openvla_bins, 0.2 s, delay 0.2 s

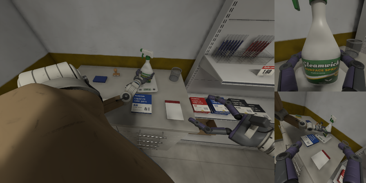R 246 66 359, -55 -39 74, 72 -67 18, 105, tips 0 -61 146, 0 60 147. L 72 -156 758, 47 -64 61, 88 36 -30, 95, tips 0 58 146, 0 -53 147. Camera 586, 0 -66 -76

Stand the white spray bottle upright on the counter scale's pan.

128 128 128 128 128 128 212 128 128 128 128 128 128 128 128 128 128 128 128 228 128 135 128 128 121 128
